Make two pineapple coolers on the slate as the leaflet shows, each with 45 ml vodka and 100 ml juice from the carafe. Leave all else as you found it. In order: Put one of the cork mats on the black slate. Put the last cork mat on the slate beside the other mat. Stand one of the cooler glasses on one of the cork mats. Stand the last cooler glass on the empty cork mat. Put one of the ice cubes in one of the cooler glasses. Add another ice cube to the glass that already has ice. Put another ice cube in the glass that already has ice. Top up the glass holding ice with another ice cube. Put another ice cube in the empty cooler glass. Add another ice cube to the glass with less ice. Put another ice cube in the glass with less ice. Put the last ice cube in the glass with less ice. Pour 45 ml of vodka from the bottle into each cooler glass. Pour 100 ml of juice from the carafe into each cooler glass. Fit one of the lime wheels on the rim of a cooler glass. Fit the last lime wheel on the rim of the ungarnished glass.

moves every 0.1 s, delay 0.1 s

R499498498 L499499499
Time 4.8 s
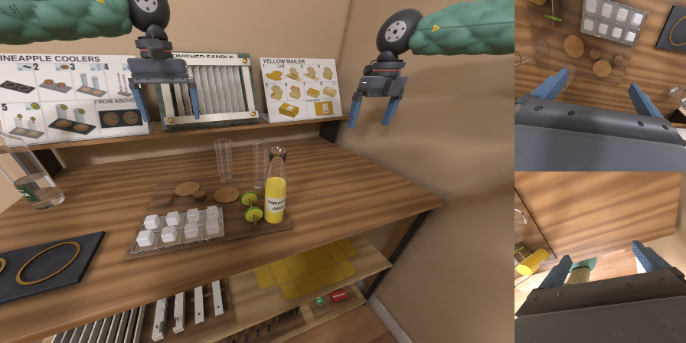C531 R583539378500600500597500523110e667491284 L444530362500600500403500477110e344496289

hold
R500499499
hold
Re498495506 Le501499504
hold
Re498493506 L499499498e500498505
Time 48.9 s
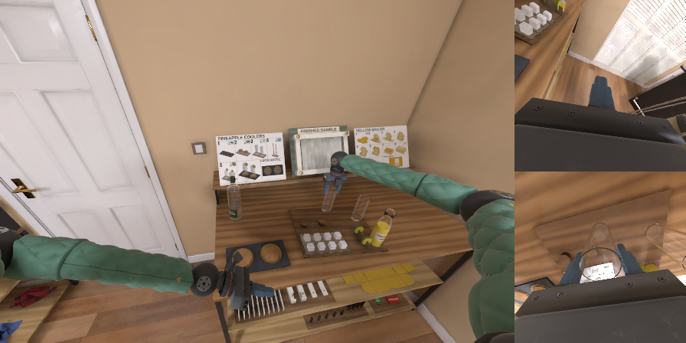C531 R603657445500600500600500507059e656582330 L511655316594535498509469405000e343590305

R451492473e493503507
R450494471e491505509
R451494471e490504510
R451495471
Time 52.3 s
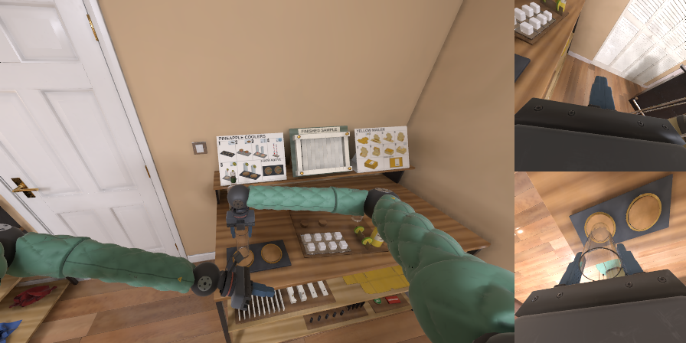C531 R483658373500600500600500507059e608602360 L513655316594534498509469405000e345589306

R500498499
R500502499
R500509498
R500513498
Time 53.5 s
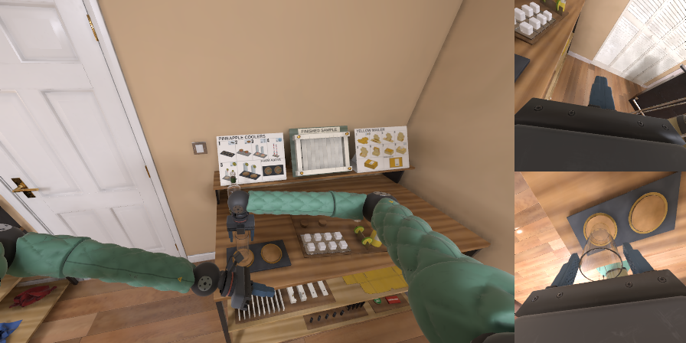C531 R482664373500600500600500507078e608605359 L513655317594535498509469405000e345589306

R501488499
R501476499e498488505
R502462499
R513462504
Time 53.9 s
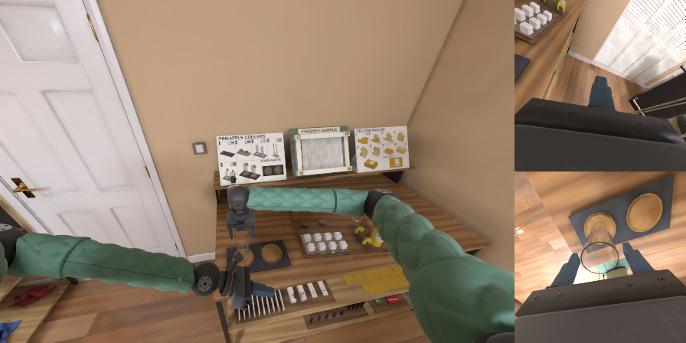C531 R483657373500600500600500507078e608603360 L512655316594535498509469405000e345589306

R532476511
R547489515500500500506
R552494517e541488482
R552497517e539487481
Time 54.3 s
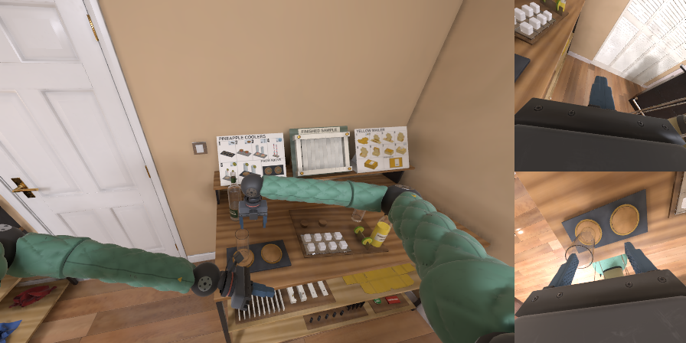C531 R498648378500600500600500508084e620596356 L513655316594534498509469405000e345589306

R550497517
R550496518
R549496517
R550496517
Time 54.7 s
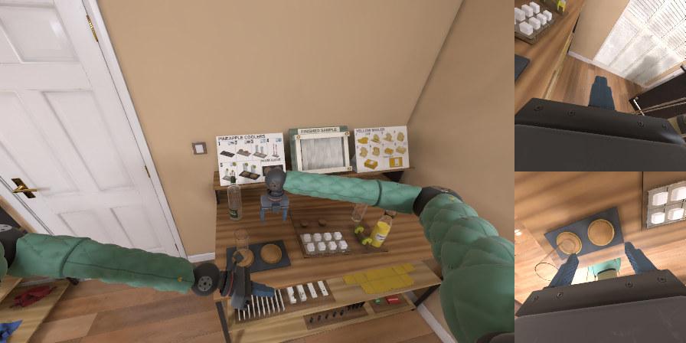C531 R520648387500600500600500508084e637590347 L512655317594535498509469405000e344590306

R549496517e527488480
R549496518
R549496518
R549496518
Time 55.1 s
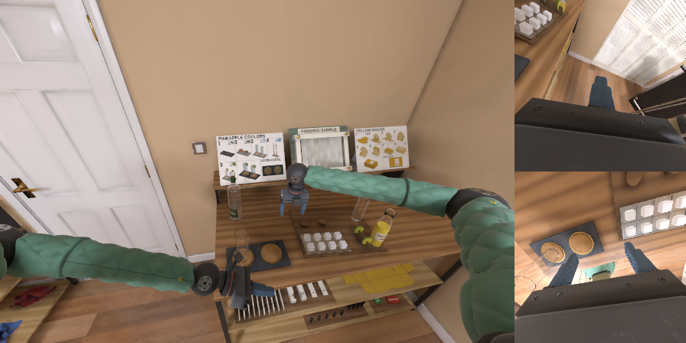C531 R542646395500600500600500508084e651585336 L512655317594535498509469405000e344589306

R549496517
R549496518e516489484
R548496518
R548495518
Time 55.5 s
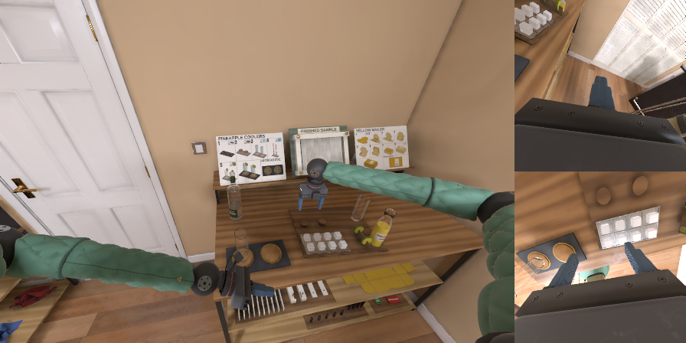C531 R564645404500600500600500507084e662580325 L512655317594535498509469405000e344590306

R549496517
R550496518
R550497518
R549498518
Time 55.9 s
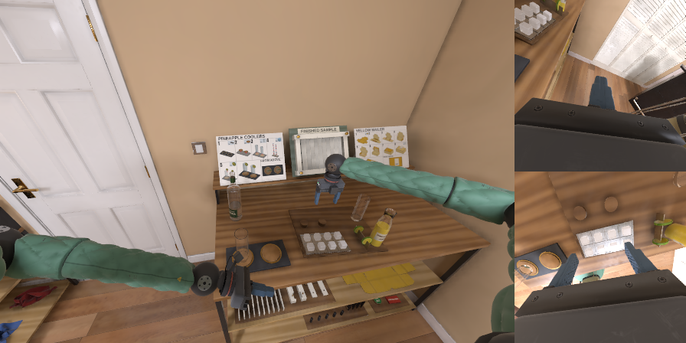C531 R586644412500600500600500508084e668576317 L512655317594535498509469405000e344590306

R549498518e503496496
R548499518e502495498
R549500518
R548503518
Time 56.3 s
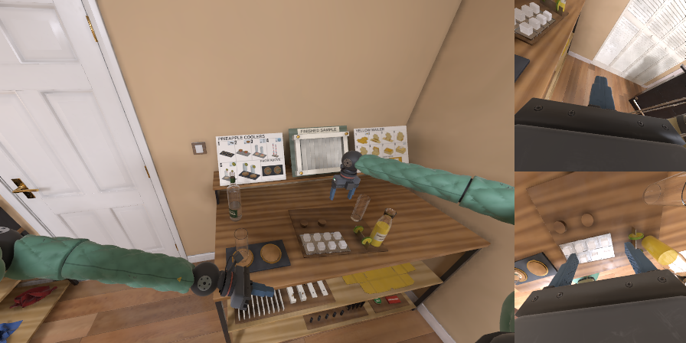C531 R608645421499600499600501508084e672573312 L512655317594535498509469405000e343590305

R550503519
R548505518
R548506517
R546506517
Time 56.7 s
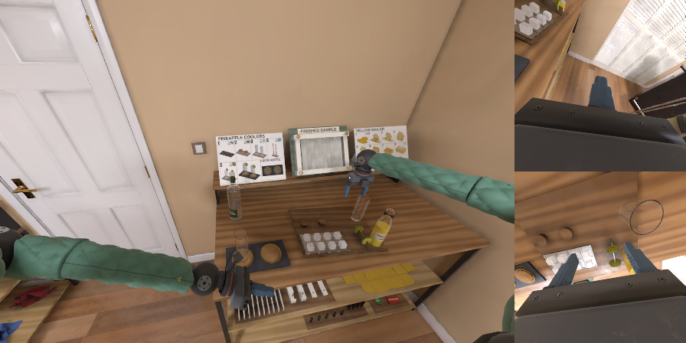C531 R630648429499600499600501508084e672573311 L512655317594535498510469405000e343590305

R545506517
R536506513e491505513
R524504508e492503511
R513500504
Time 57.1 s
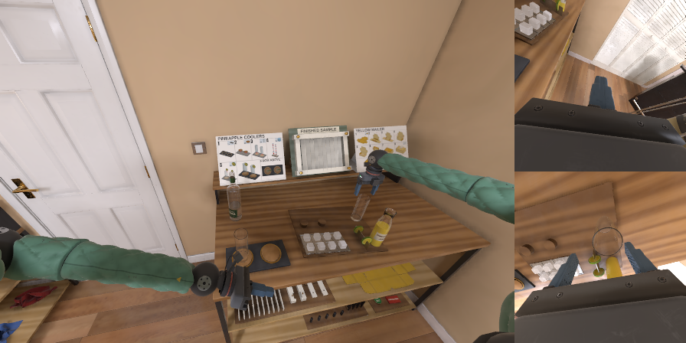C531 R647651436499600499600501507084e671575312 L511655317594535498510469405000e343590305

R504498501
hold
R499498499
hold
hold
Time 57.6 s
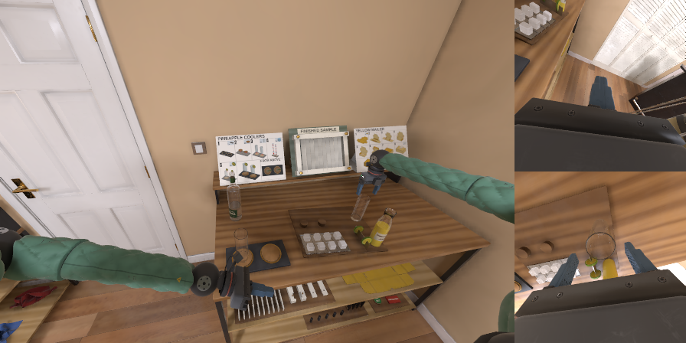C531 R650651437500600500600500507084e671575313 L511655317594535498509469405000e343591305

hold
hold
hold
R498497498
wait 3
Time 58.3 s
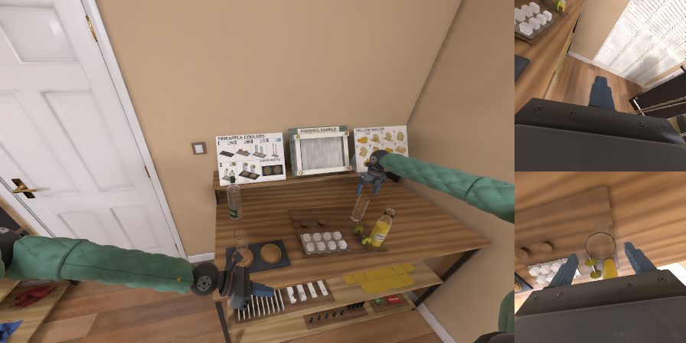C531 R649651437500600500600500507084e671575313 L511655317594535498509469405000e343591305

R499504499
R499512499
R499522499
R500530498
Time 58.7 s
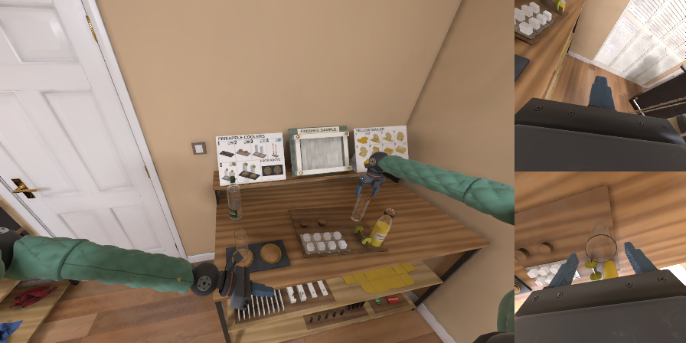C531 R649655437500600500600500507084e670576313 L512655317594535498509469405000e343591305

R500526498
R500516498501500500461
R499507499
R499502498
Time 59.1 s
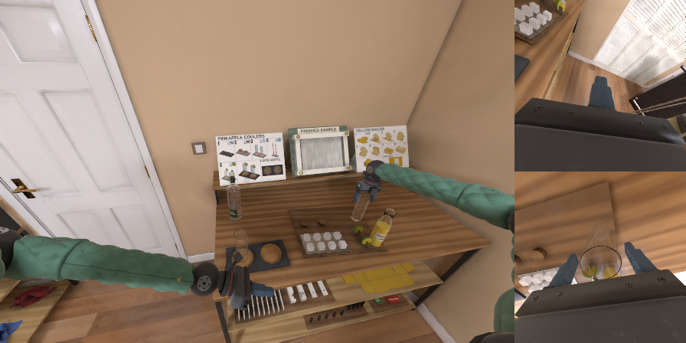C531 R650666437500600500600500507074e669579314 L511655316594535498509469405000e343590305

hold
hold
R499499499
hold
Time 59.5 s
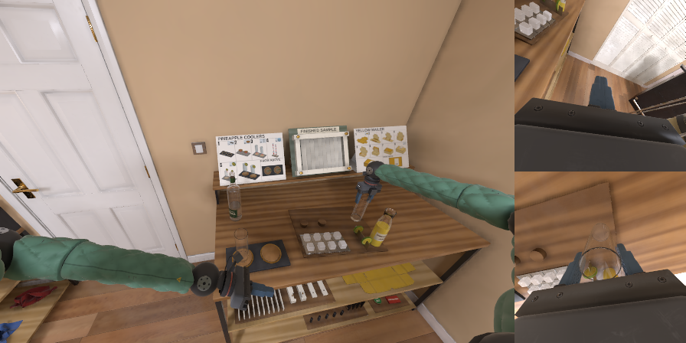C531 R650666437500600501600500507059e669580314 L512655317594535498509469405000e343591305

hold
hold
R499491498
R496483497 L500498498
R483477492
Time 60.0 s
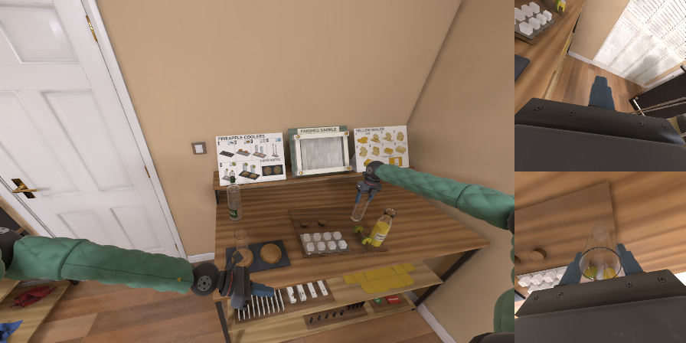C531 R649666437500600500600500507059e669579314 L512655317594535498509469405000e343591305

R467475485e500494502
R455479481e500495501
R450487479e498500503
R448491478e496503506
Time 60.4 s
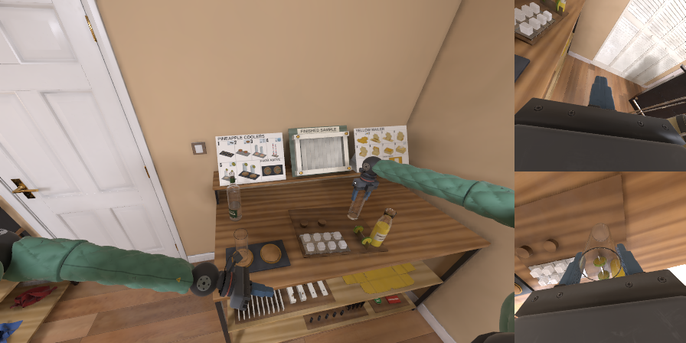C531 R637658432500600501600500507059e671576311 L511655316594535498509469405000e342591304

R449491478e495503508
R449492478e494504509
R449492478e492505512
R447492477
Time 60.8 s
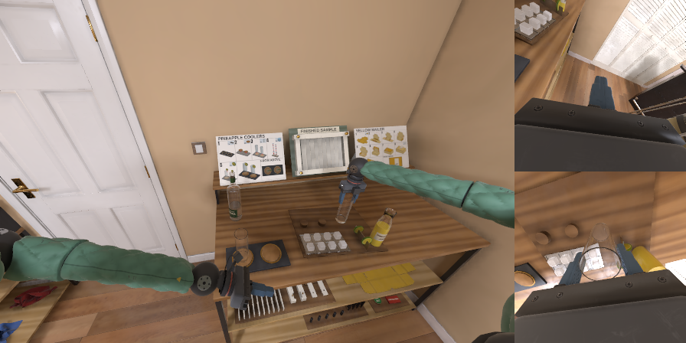C531 R615655423500600501600500507059e672575311 L512655317594535498509469405000e343591305

R448492477
R448494476
R447495476
R447495476e485508520
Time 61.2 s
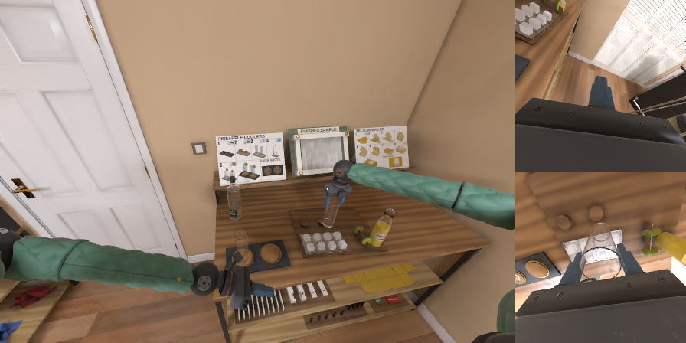C531 R593653413500600501600500507059e670577314 L512655317594535498509469405000e343591305

R447495476e484508521
R449496477e482511522
R450499476e480513523
R449500476e478512525
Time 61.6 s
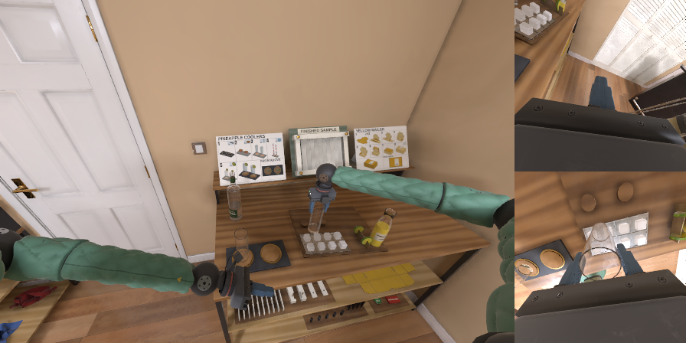C531 R571652403500600501600500507059e665580320 L512655317594535498509469405000e343591305

R449500476e475514526
R448500476e474515526
R450502477e472515526
R448503476e470516527
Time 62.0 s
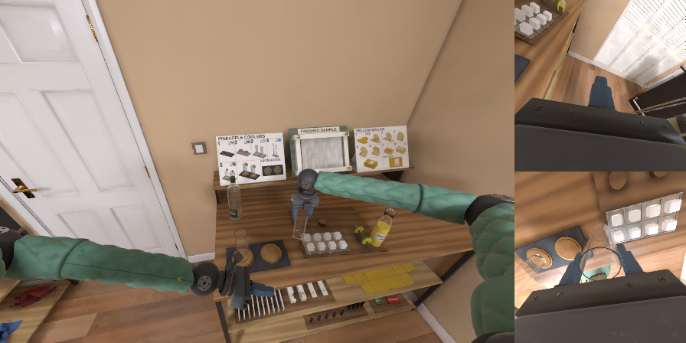C531 R549653394500600501600500507059e657585329 L512655317594535498509469405000e344590305

R450504477e467517527
R450504477e467517526
R455504479e466516524
R466503483
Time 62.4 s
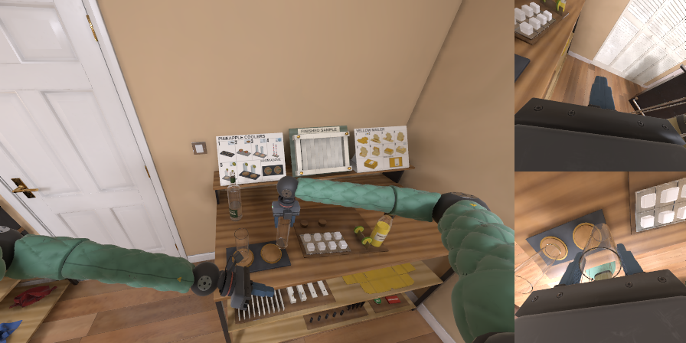C531 R527656384500600500600500507059e645591340 L512655317594535498509469405000e344590305

R479501489
R490499494 L502498497
hold
hold
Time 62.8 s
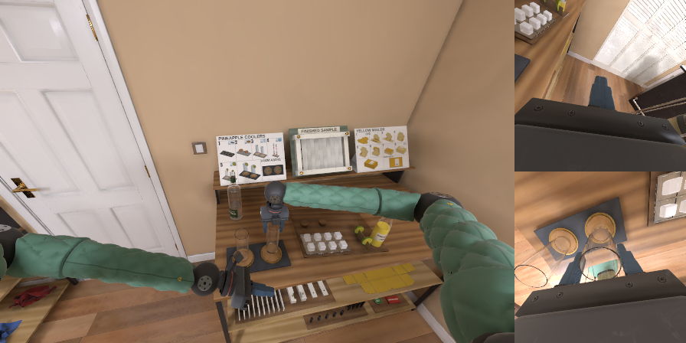C531 R517658379500600500600500507059e638595344 L512655317594535498509469405000e345589306

hold
hold
hold
R499498499
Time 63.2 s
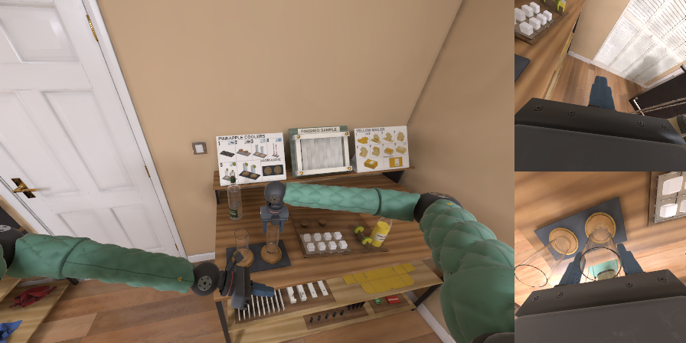C531 R516658379500600500600500507059e638595345 L512655317594535498509469405000e344590306

hold
hold
hold
R499505499
R499513499
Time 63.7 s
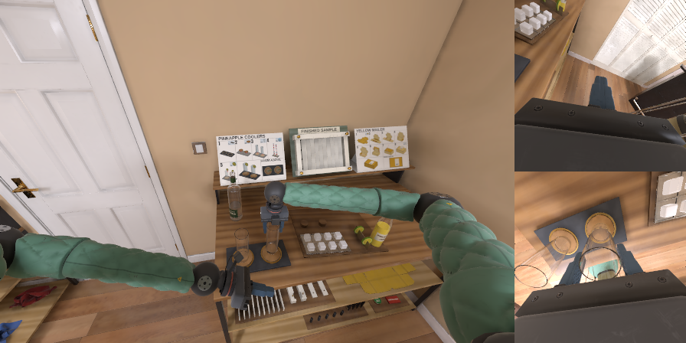C531 R517658379500600500600500507059e638595345 L512655317594535498509469405000e344590306

R499514498
R499509498
R499504498
R500501499500500500518
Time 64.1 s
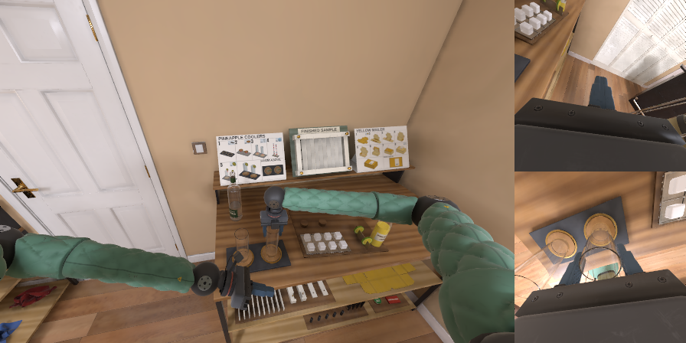C531 R516664379500600500600500507059e637598344 L512655317594535498509469405000e344590306

hold
hold
hold
R499497498
